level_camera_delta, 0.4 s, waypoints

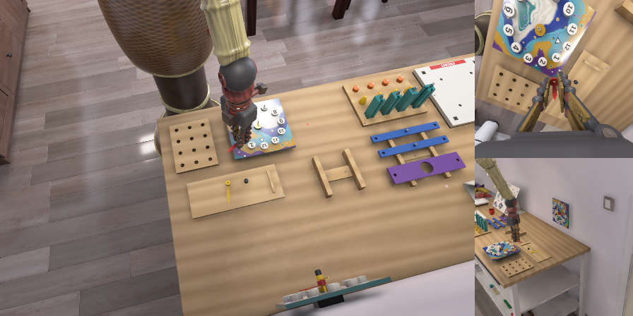R -13 763 449, 0 100 -1, 70 -1 -72, 16. Base. Camera 884, -2 89 45, 100 3 0

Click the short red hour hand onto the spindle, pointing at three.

R558507596501558499492 B500500500
